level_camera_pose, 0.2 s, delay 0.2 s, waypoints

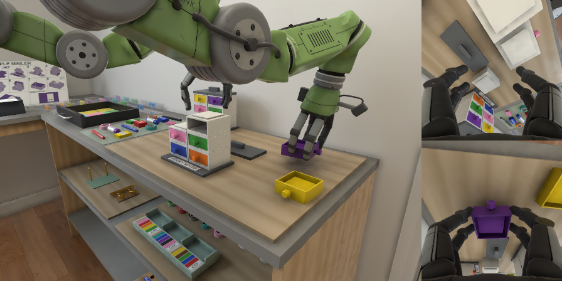R 227 217 587, -15 98 13, -65 0 -76, 62, tips 18 -39 146, 18 39 147, -18 39 147, -18 -39 147. L -15 127 713, -1 100 8, -99 0 -14, 85, tips 18 51 147, 18 -50 147, -18 -51 147, -18 51 147. Base. Camera 275, -1 32 95, 100 2 0
R557554397485598513435500424062t500500500i500500500m500500500r500500500 L496532428499600508401500486085t500500500i500500500m500500500r500500500 B500500500

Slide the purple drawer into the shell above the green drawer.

R548553399488598518416500446048t500504499i500492499m500492499r500508499 L496537438498600505409500458085
